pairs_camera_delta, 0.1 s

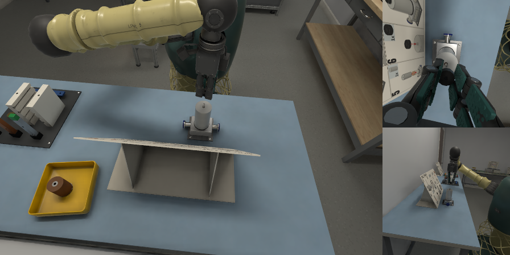R 45 -117 590, -3 56 83, 31 -78 54, 21. Base. Camera 1504, 3 -56 -83

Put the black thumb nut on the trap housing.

position x=-1 y=+10 z=+15 rotation rx=+0.0 ry=+0.1 rz=+0.1 grip=-10 | base forward=+0 left=+0 turn_left=+0.0
